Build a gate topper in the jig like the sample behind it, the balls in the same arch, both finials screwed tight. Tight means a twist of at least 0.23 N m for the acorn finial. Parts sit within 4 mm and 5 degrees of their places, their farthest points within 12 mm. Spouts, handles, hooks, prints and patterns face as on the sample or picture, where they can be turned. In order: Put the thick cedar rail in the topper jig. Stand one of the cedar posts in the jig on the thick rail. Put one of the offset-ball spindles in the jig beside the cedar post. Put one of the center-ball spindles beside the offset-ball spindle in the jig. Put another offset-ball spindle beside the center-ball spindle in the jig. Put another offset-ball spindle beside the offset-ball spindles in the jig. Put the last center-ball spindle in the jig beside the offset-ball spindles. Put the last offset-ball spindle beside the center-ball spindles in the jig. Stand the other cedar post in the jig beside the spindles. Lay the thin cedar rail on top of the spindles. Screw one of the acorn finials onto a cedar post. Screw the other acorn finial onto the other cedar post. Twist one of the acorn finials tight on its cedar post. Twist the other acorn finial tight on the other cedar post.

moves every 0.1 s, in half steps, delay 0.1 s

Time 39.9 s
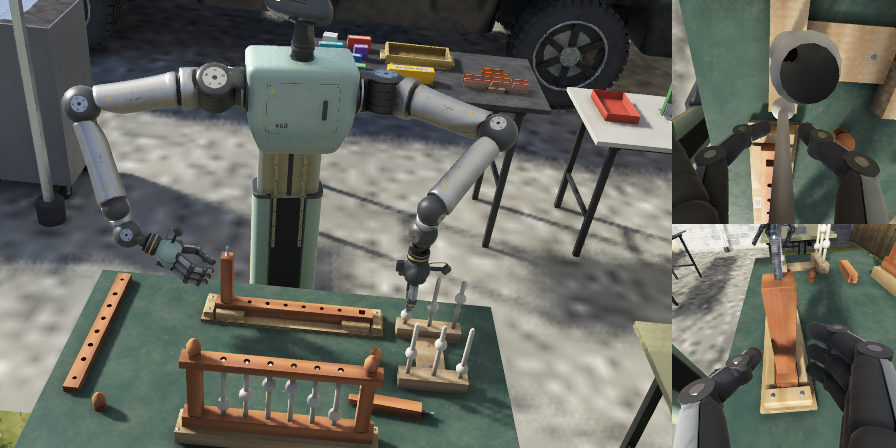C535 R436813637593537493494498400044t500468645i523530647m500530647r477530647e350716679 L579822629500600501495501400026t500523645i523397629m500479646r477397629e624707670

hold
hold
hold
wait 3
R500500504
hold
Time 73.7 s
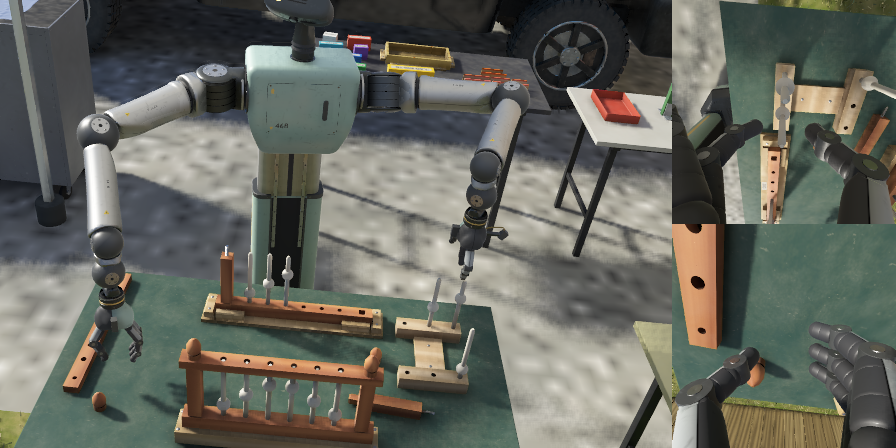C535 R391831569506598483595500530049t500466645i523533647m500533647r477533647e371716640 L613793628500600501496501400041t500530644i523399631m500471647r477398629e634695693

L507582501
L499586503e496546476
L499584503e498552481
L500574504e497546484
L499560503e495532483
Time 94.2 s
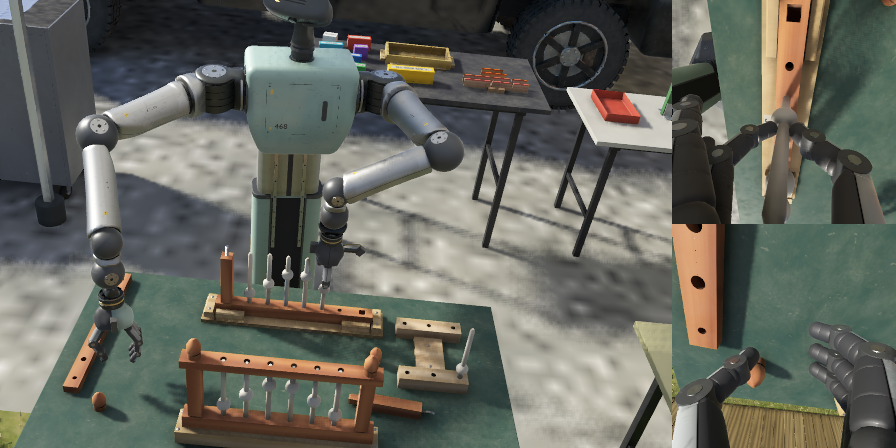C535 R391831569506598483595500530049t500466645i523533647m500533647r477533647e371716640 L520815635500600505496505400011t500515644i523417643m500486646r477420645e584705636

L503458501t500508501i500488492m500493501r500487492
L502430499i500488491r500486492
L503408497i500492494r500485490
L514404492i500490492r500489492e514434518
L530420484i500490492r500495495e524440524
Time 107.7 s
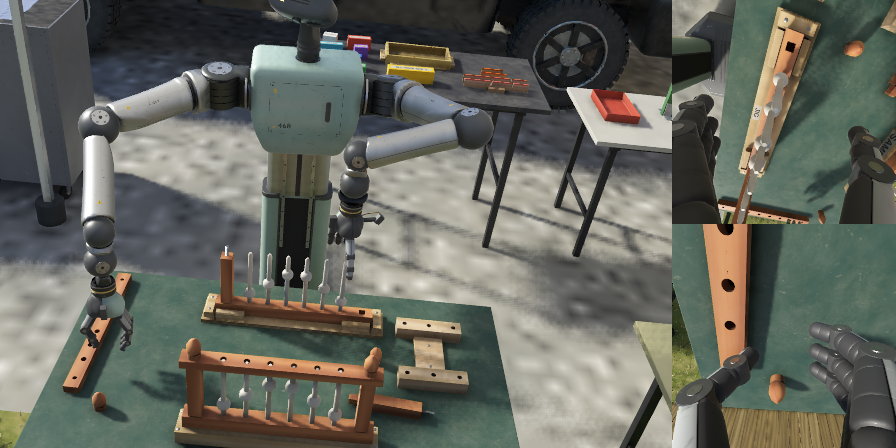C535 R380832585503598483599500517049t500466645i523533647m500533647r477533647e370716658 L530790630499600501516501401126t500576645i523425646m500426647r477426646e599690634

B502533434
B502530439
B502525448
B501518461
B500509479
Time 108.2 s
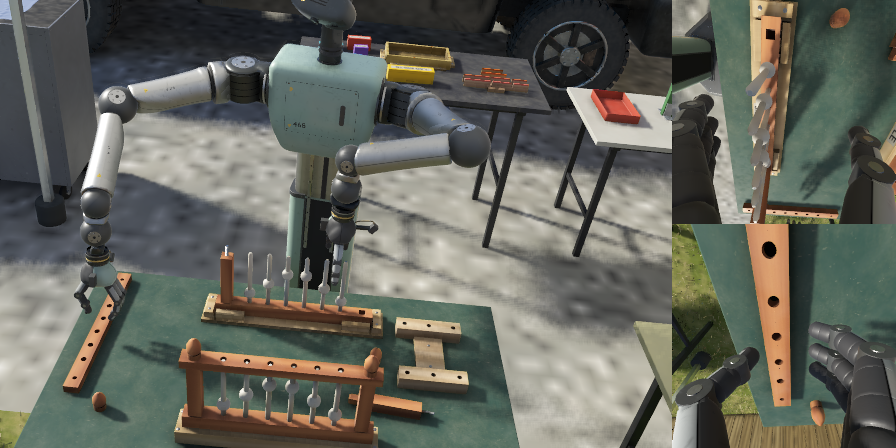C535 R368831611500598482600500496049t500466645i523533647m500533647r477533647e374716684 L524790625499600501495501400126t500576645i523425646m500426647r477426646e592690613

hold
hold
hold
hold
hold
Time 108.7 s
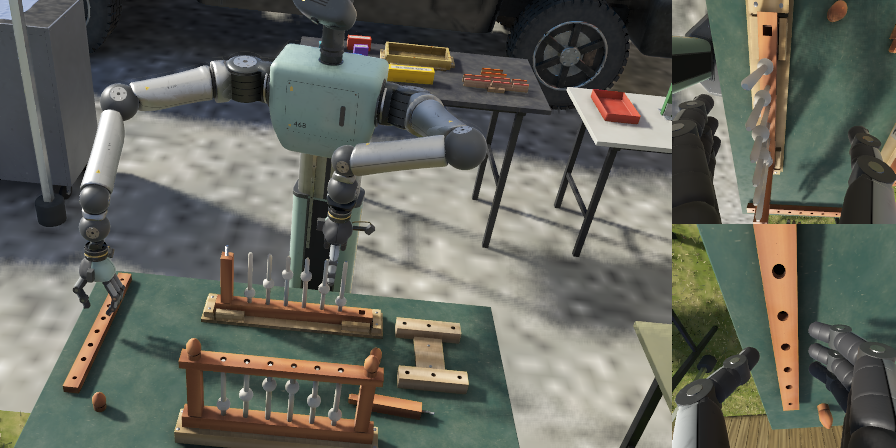C535 R367832613500598482600500495049t500466645i523533647m500533647r477533647e374716686 L523790625499600501494501400126t500576645i523425646m500426647r477426646e591690612

hold
L506488499501486502500t500497500i500504500m500503500r500504500
L510478493502466504500t500493500i500508500m500507500r500507500
L522488475502444505500t500490500i500510500m500509500r500510500
L536506458505430507500t500489500i500510500m500510500r500510500
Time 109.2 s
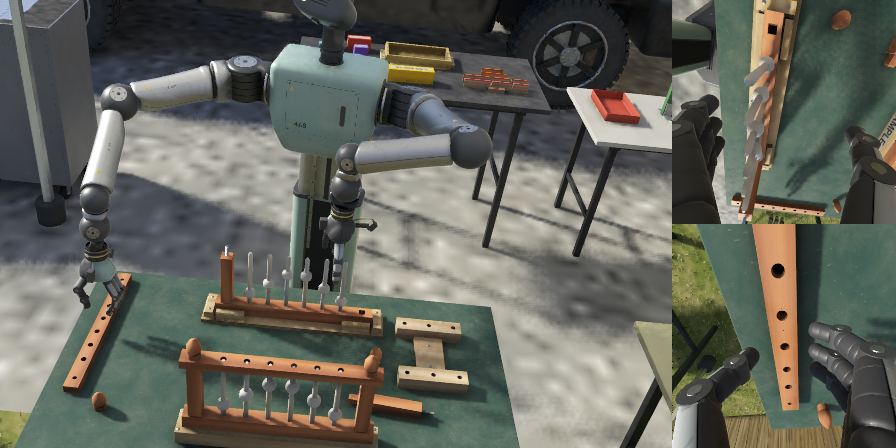C535 R367831613500598482600500495049t500466645i523533647m500533647r477533647e374716686 L525787622496600502517502402118t500569645i523434647m500433647r477433647e597690614

L547522447506420508500t500491500i500510500m500510500r500510500
L552532440508416509500t500493500i500510500m500510500r500510500e569532527
L554540435510416509500t500494499i500511500m500510499r500511500
L553542433510418509500t500494499i500511500m500510499r500512500
L554546435512416508500t500493500i500511500m500510500r500512500
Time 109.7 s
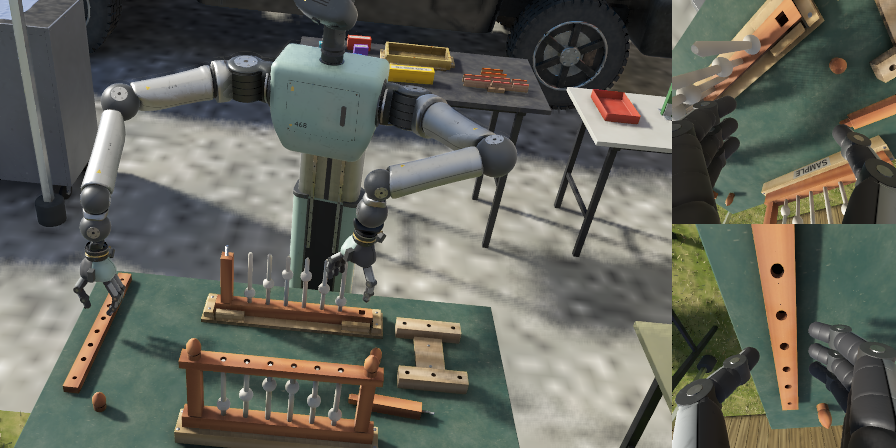C535 R367831613499598482600500495049t500466645i523533647m500533647r477533647e374716686 L538797605487599504580513442091t500558645i523450647m500449647r477450647e614699621

L554546435512418508500t500492500i500511500m500511500r500511500
L557548431514418507500t500491500i500512500m500511500r500511500e525530517
L557550431517418508500t500491500i500512500m500512500r500511500
L556550429518418507500t500490500i500510500m500511500r500510500
L555550432520420506500t500490500i500505500m500505500r500505500
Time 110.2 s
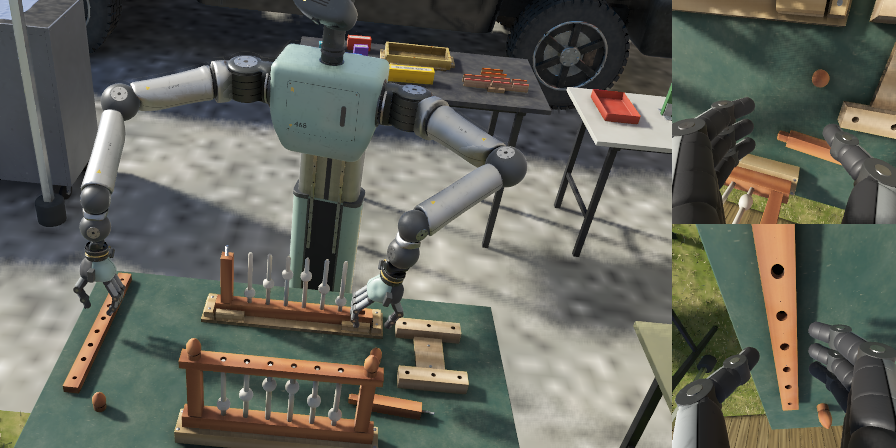C535 R367831613499598482600500495049t500466645i523533647m500533647r477533647e374716686 L552810586477597505596521517064t500547645i523466647m500465647r477466647e621709626

L553548433520422506500t500490500i500504500m500505500r500504500
L553548433520422506500t500490500
L553548433522420506500t500500499m500501500r500501500
L555548432526420504500t500496499i500503499m500504499r500503499e461536482
L553548433527422506500t500498500i500500499m500501500r500501500e449538474
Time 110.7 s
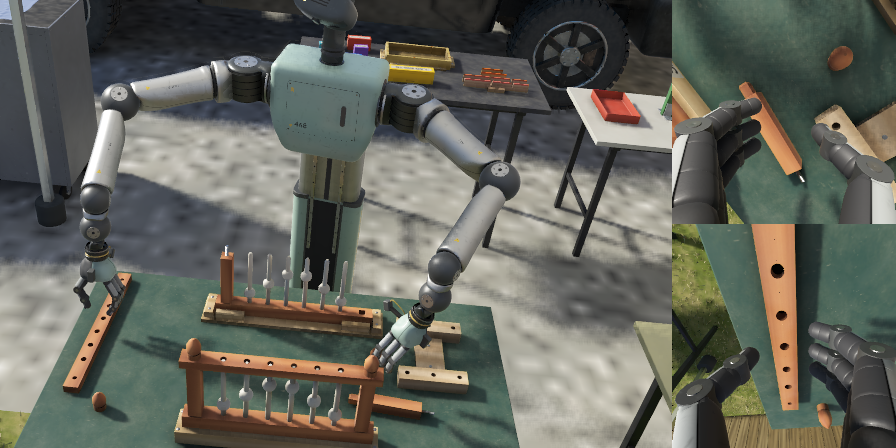C535 R368831613499598482600500495049t500466645i523533647m500533647r477533647e374716686 L566824567469595506556513581050t500538645i523470647m500470647r477470647e617719623

L551544438524428505500t500495500
L541534454519446503500t500498500i500499500
L528522468514462502500t500494499i500503500m500503499r500503499
L513510485507480501500t500499500i500500501m500499500r500499500
Lt500498500m500501500r500501500
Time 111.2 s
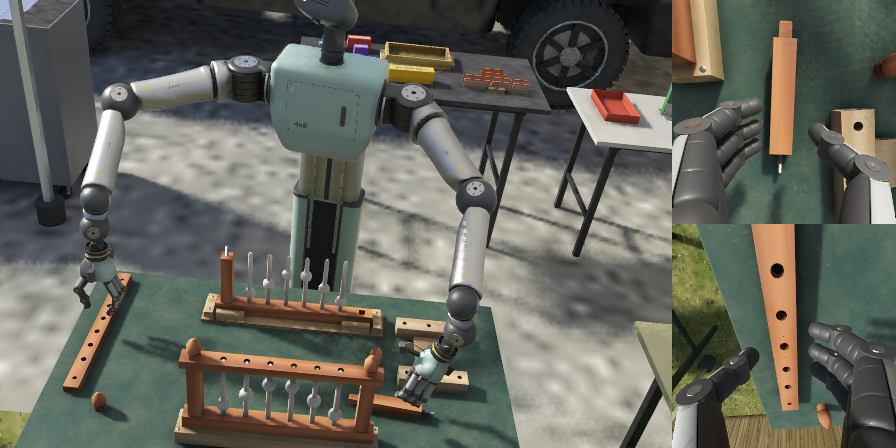C535 R367831612499598482600500495049t500466645i523533647m500533647r477533647e374716686 L575832556463593507515499599043t500532645i523472646m500472646r477472646e604727618

Lm500498500r500498500
L503498503m500499500r500499500
hold
hold
hold
hold
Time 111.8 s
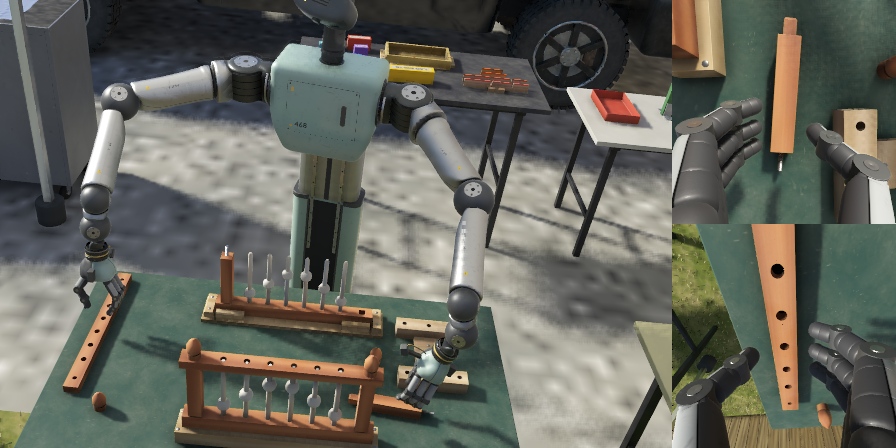C535 R367831612499598482600500495049t500466645i523533647m500533647r477533647e374716686 L575832555463593506515499599044t500532645i523470647m500470646r477470646e604727618

L500496504
L498496505
hold
hold
hold
L495510504
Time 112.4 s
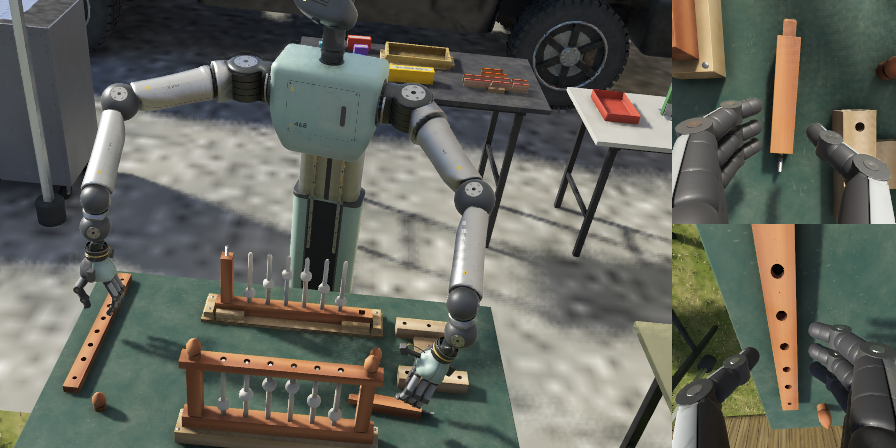C535 R367831613499598482600500495049t500466645i523533647m500533647r477533647e374716686 L575832556463593506515499599044t500532645i523470647m500470646r477470646e605727618

L492524506
L485536506
L483542505
L481542506
L483538505
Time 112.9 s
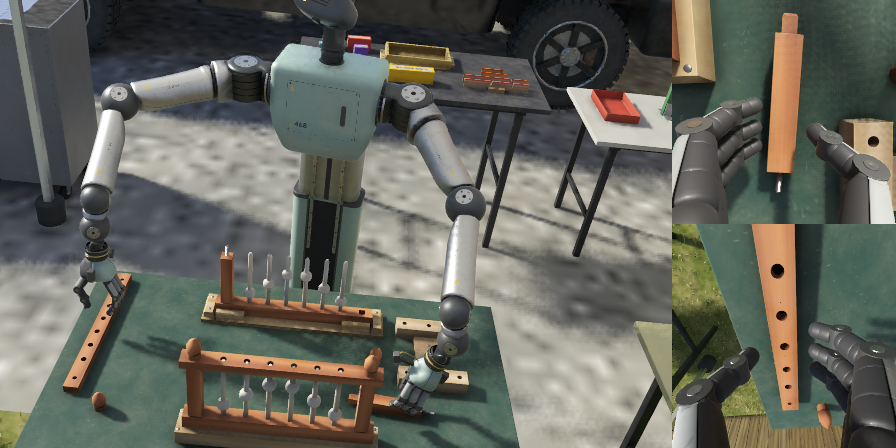C535 R367831613499598482600500495049t500466645i523533647m500533647r477533647e374716686 L571842556463593507515499599044t500532645i523470647m500470646r477470646e598734618

L488530507
L492520506
hold
hold
L502498504
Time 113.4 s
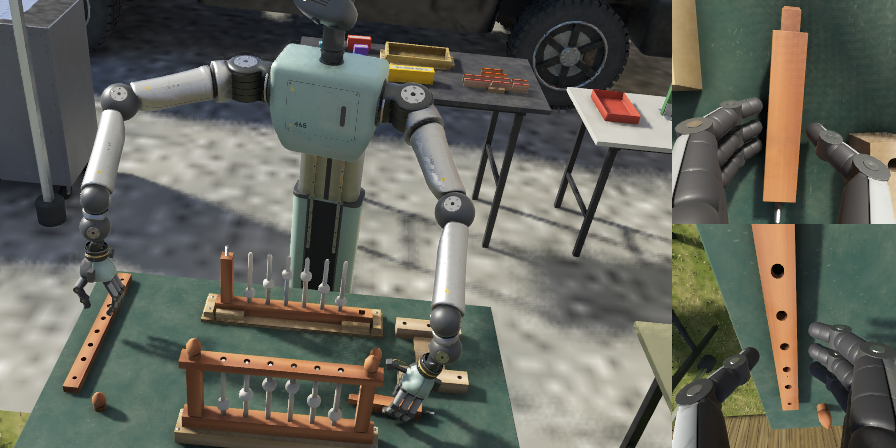C535 R367831613499598482600500495049t500466645i523533647m500533647r477533647e374716686 L569846557463593506515499599044t500532645i523470647m500470646r477470646e594737618

L502498504
Lt500499500i500502499m500501500r500501500
R504494500 L502500504t500495500i500506499m500504500r500505500
R505492498499500503500 L500500504i500505500
Li500504500m500504500r500505500
Lt500496500i500504500m500504500r500505500
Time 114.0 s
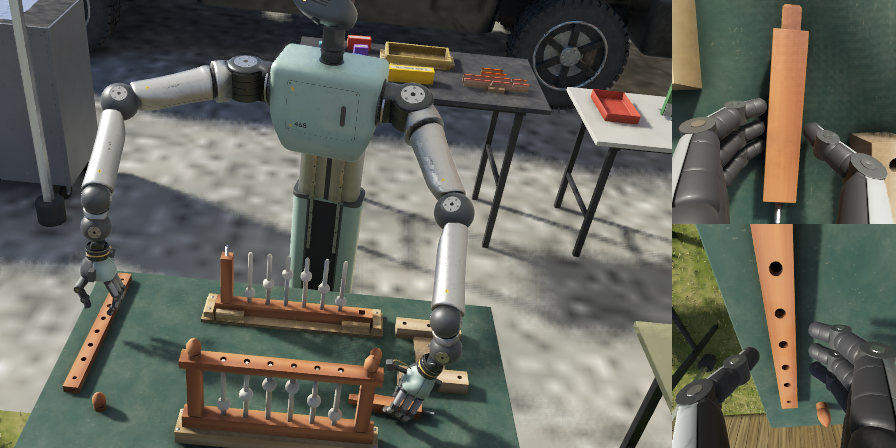C535 R368831612498598482600501495049t500466645i523533647m500533647r477533647e374715686 L569847557463593506515499599036t500528645i523475646m500474646r477475646e594737618

Lt500496500i500505500m500504500r500504500
Lt500496500m500504500r500505500
Lt500501500i500501500m500504500r500505500
Lt500501500i500499500m500504500r500499500
Lm500504500r500499500
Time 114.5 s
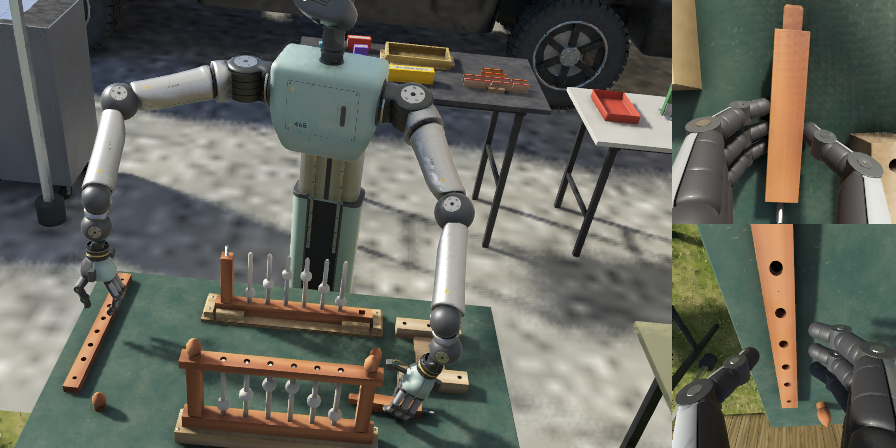C535 R368831612498598482600501495049t500466645i523533647m500533647r477533647e374715686 L569847557463593506515499599030t500527645i523478647m500479646r477479647e594737618

Lt500499500i500501500m500499500r500501500
Lt500487496i500507498m500505498r500508498
L502496504t500475491i500514496m500511496r500514496
L502478504t500468485i500517494m500517494r500518494
L500456504500502500500t500470486
L499436512497508503500t500470486i500517494m500517494r500518493
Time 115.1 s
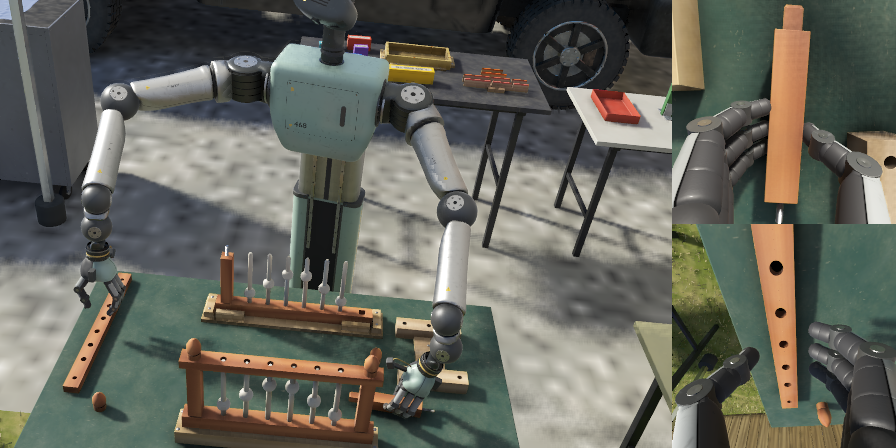C535 R368831612498598482600501495049t500466645i523533647m500533647r477533647e374715686 L569843557464593506516499599026t500523644i523480646m500480646r477480647e598734618

L496430526491520508500
L493440544480542515500e584458531
L491458563472560521500e580466539
L488470571467566523500e572476545
L485470570463566525500
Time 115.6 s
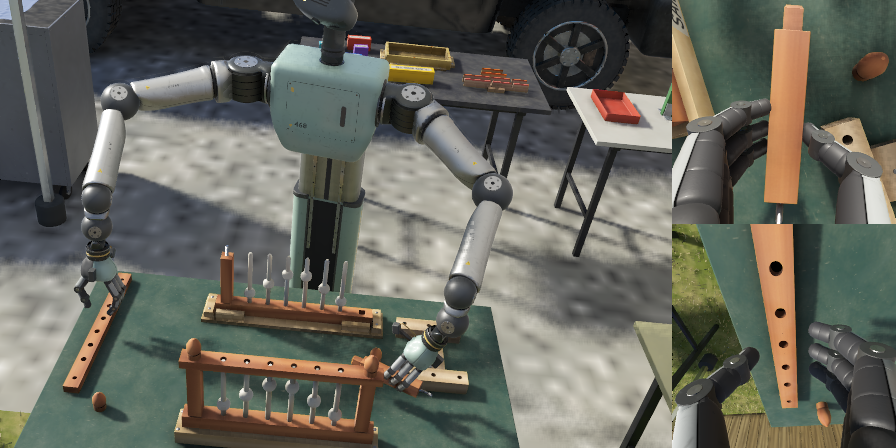C535 R368830612498598482600501495049t500466645i523533647m500533647r477533647e374715686 L566829569453588506552522583026t500523644i523480646m500480646r477480646e620724627

L484472573459568527500
L485472570457564526500
L487472569456562524500
L488472571451562524500
L487472569450558524500
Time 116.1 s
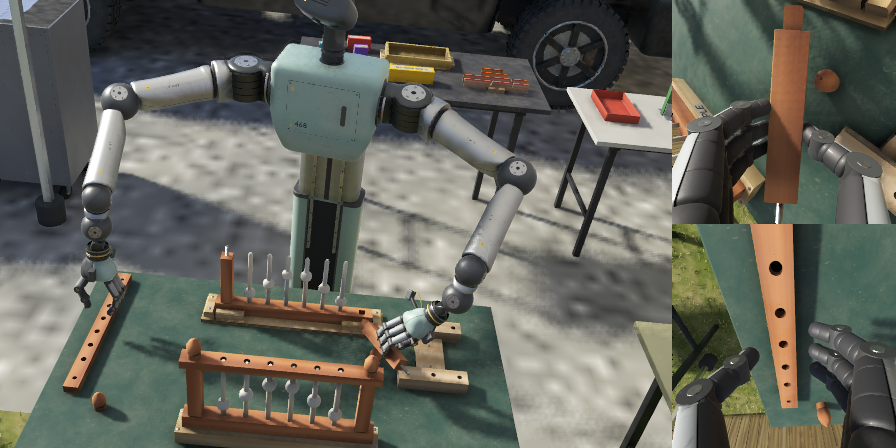C535 R368831612498598482600501495049t500466645i523533647m500533647r477533647e374715686 L562822588437577505576560525026t500523644i523480646m500480646r477480646e636720641

L486472572448556525500
L487472569447554523500
L487474569445552524500
L486474567441550524500
L485472570438548523500
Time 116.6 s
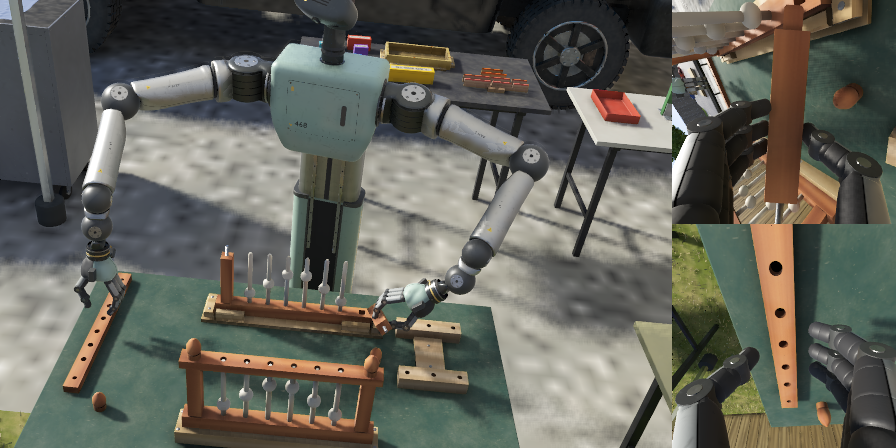C535 R368831612498598482600501495049t500466645i523533647m500533647r477533647e374715686 L558814606423563505555570455026t500523644i523480646m500480646r477480646e645717655

L485472570438546523500
L485472570436544524500
L488474571433540523500
L487474569433538523500
L486474567432536523500
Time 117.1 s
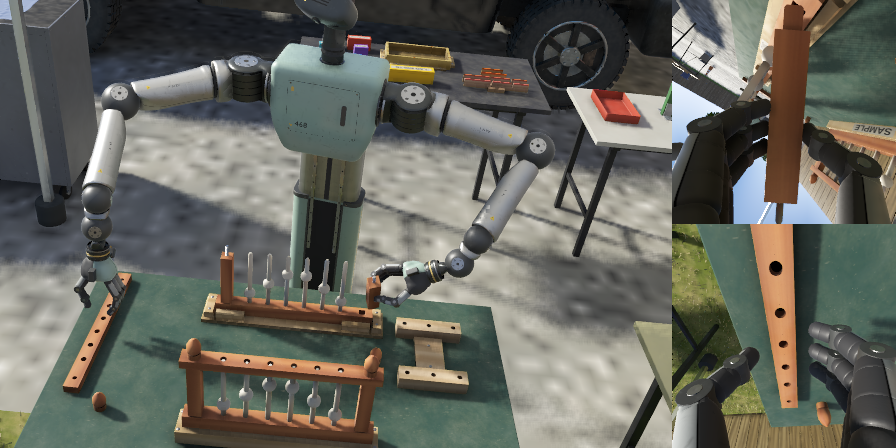C535 R368831612498598482600501495049t500466645i523533647m500533647r477533647e374715686 L554807625412547504515535407026t500523644i523480646m500480646r477480646e651715666

L486480563435532522500
L491500543456520515500
L495520524475510509500
L498518510
hold
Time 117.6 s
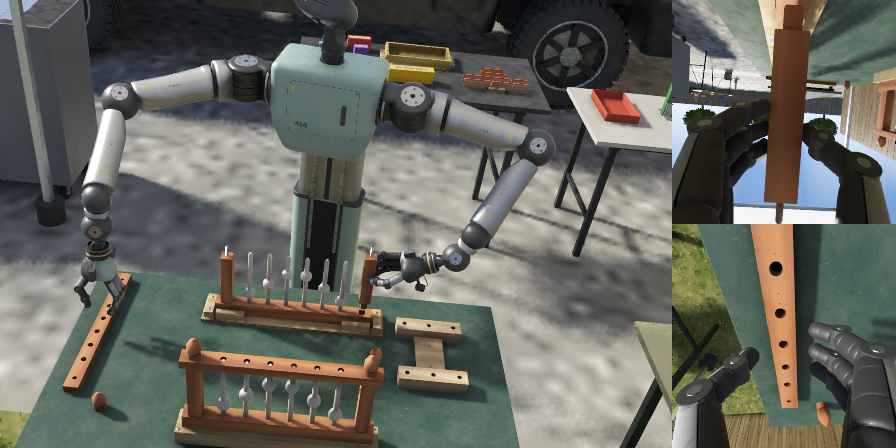C535 R368831612498598482600501495049t500466645i523533647m500533647r477533647e374715685 L551807634407537504496501400026t500523644i523480646m500480646r477480646e651716668

hold
hold
hold
hold
L500500500
hold
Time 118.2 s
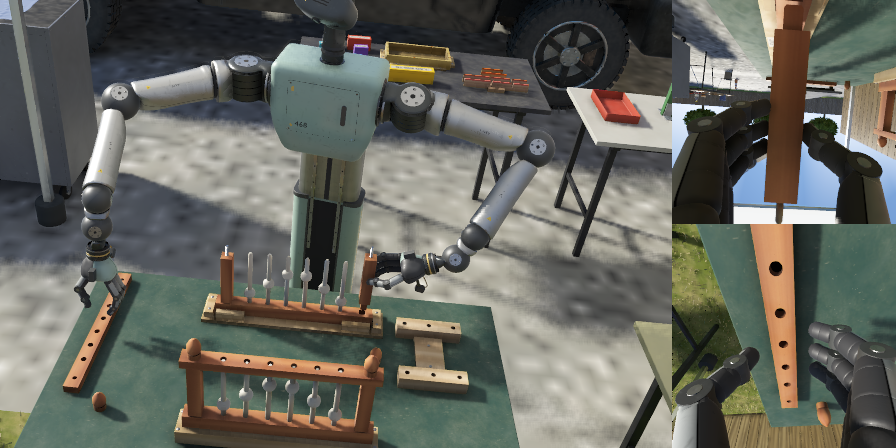C535 R368831612498598482600501495049t500466645i523533647m500533647r477533647e374715686 L551807634407537504496501400026t500523644i523480646m500480646r477480646e651716668

R499496503
L501498502
R501498502
hold
L501504502
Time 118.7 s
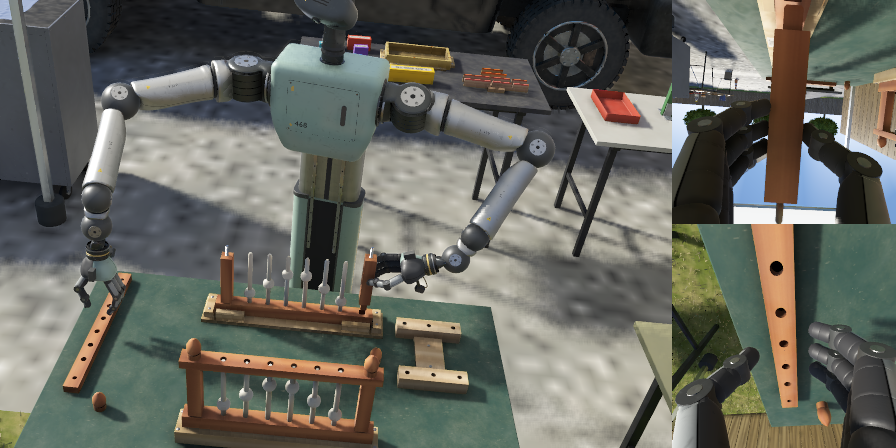C535 R368830612498598482600501495049t500466645i523533647m500533647r477533647e374715686 L551807634407537504496501400026t500523644i523480646m500480646r477480646e651716668

L501514502499502498500
L499520503
L499520503
L500516504e494504481
L502514504e492506482
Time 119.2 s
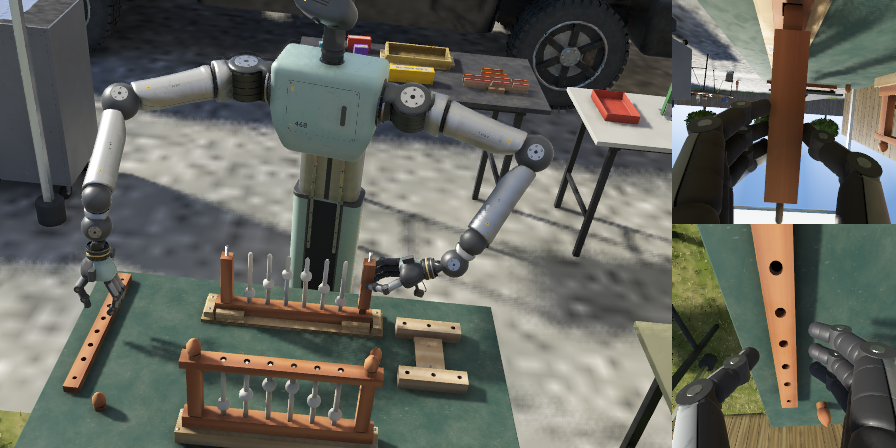C535 R368831612498598482600501495049t500466645i523533647m500533647r477533647e374715686 L551812635408538505495501400026t500523644i523480646m500480646r477480646e650718664

L502514499
L502522504
L502522504
hold
L503510501
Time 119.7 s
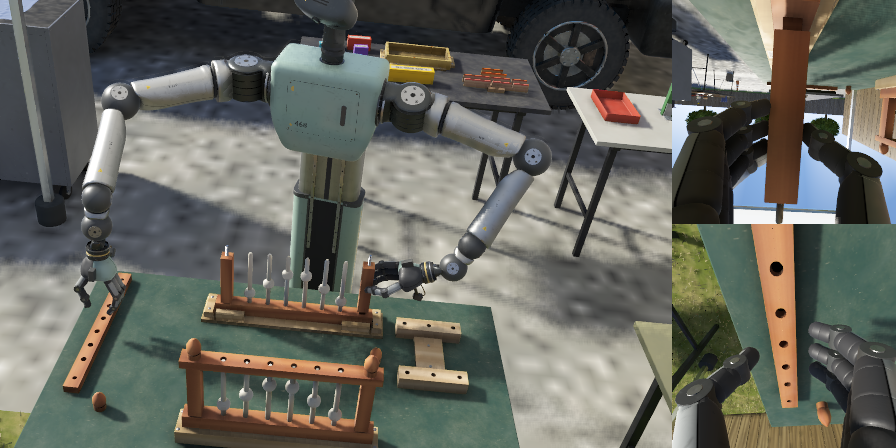C535 R368831612498598482600501495049t500466645i523533647m500533647r477533647e374715685 L551815635407538505495501400026t500523644i523480646m500480646r477480646e648719662

hold
hold
L502516504
L502526504
L503530501
L503528503
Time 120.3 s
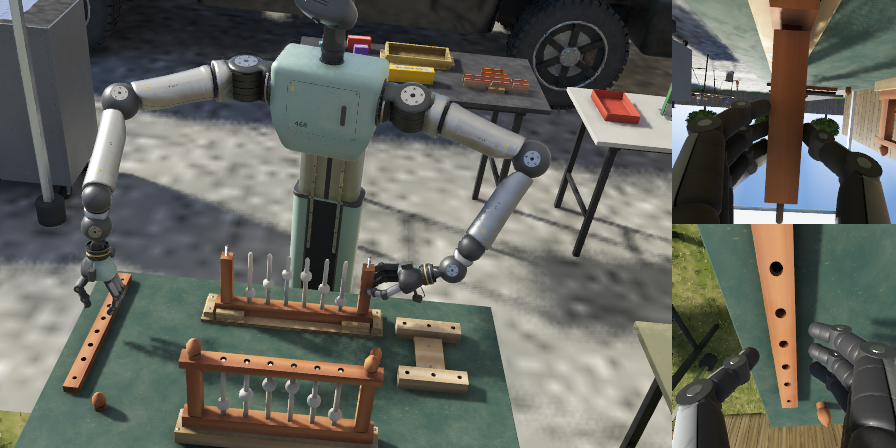C535 R368830612498598482600501495049t500466645i523533647m500533647r477533647e374715686 L551817635407538505495501400026t500523644i523480646m500480646r477480646e647721660

hold
L503518503
L503518501501500497500
hold
hold
